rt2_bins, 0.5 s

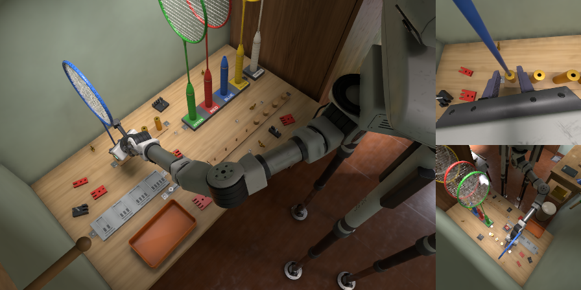R 959 60 101, 67 -23 -71, -32 -95 0, 35. Base. Camera 455 554 1092, 12 -51 -85, -97 -23 0

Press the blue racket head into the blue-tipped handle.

0 133 127 126 128 128 128 173 128 128 128
